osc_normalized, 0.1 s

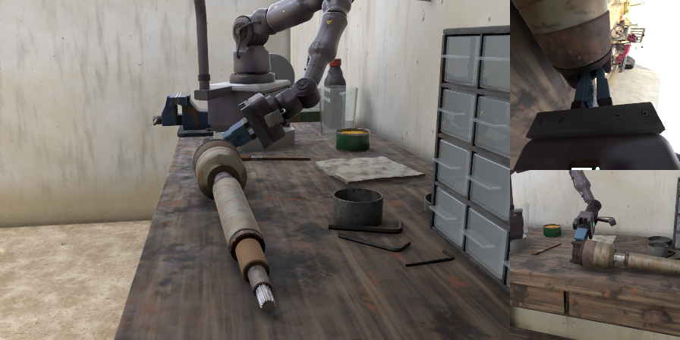R 142 -400 974, -74 -46 -50, -37 -34 86, 9. Camera 626 -1290 1169, -42 87 -25, 90 43 -2

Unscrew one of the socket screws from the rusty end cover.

[0.000, 0.000, 0.000, 0.000, 0.000, 0.000, 1.00]
